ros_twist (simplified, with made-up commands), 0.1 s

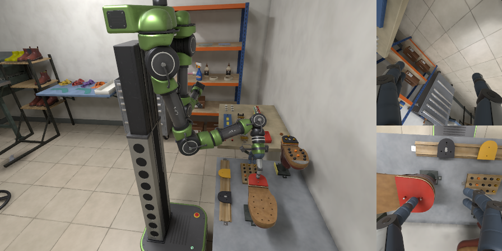R 489 -136 1022, 0 -1 -100, -14 99 -1, 88, tips 0 -51 147, 12 54 146, -12 54 146. L 85 564 1005, -2 48 -88, -70 -63 -33, 126, tips 0 75 145, 12 -74 147, -12 -74 147. Base. Camera 306 -953 1703, -16 86 -48, 99 16 -3

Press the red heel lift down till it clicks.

right_twist: {linear: {x: -0.051, y: 0.079, z: 0.029}, angular: {x: -0.01, y: -0.02, z: 0.35}}
right_gripper: {position: 0.090}
right_thumb: {thumb_x: 0.000, thumb_y: -0.017, thumb_z: -0.011}
right_index: {index_x: 0.000, index_y: 0.000, index_z: 0.000}
right_middle: {middle_x: 0.000, middle_y: 0.000, middle_z: 0.000}
left_twist: {linear: {x: -0.005, y: 0.002, z: -0.001}, angular: {x: 0.00, y: 0.00, z: 0.00}}
left_gripper: {position: 0.126}
left_thumb: {thumb_x: 0.000, thumb_y: 0.000, thumb_z: 0.000}
left_index: {index_x: 0.000, index_y: 0.000, index_z: 0.000}
left_middle: {middle_x: 0.000, middle_y: 0.000, middle_z: 0.000}
cmd_vel: {linear: {x: 0.000, y: 0.000}, angular: {z: 0.00}}
